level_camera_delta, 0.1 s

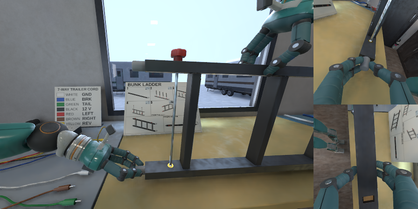R 254 -23 273, -29 95 9, -8 -12 99, 36, tips 0 -25 145, 12 28 146, -12 27 146. L -58 252 246, 87 49 7, 23 -28 -93, 11, tips 0 14 144, 12 -12 146, -12 -16 147. Base. Head 0 14. Camera 295, 0 24 97, 100 0 0

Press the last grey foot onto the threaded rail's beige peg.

R505497500501501499485t500534484i500474491m500474491 L499500500500500501489t500488495i500509496m500510496 E499501
